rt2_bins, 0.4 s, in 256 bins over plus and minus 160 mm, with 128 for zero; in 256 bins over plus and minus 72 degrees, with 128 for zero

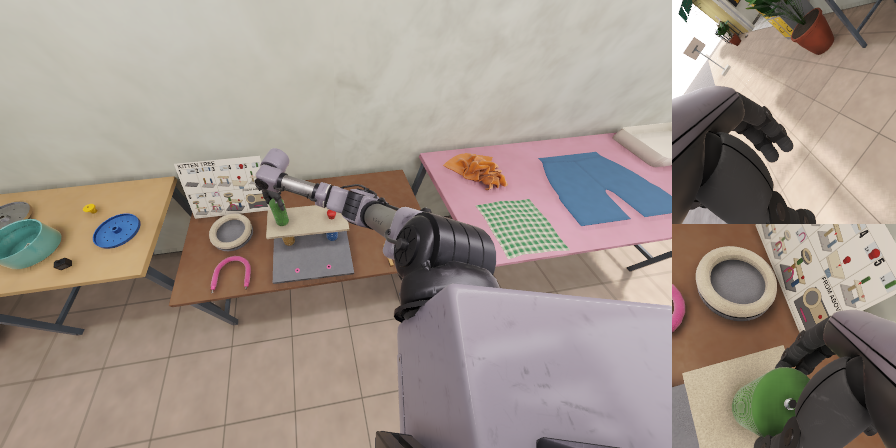R 467 -613 991, -23 26 -94, 76 -55 -34, 55, tips 14 11 124, 24 81 125, 5 82 125, -12 42 57, -27 39 52. L 468 390 978, 15 19 -97, -99 4 -15, 54, tips 16 -12 124, 24 -81 126, 5 -81 125, -11 -40 66, -27 -37 59. Base. Head -84 56. Camera 167 -71 1701, 6 -56 -83, -99 -11 0

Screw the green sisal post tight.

0 127 127 127 128 128 40 147 128 129 128 128 128 128 128 128 128 128 129 127 128 128 128 128 128 128 128 128 128 111 128 128 128 128 128 128 128 128 128 128 128 128 128 128 128 128 128 128 128 128
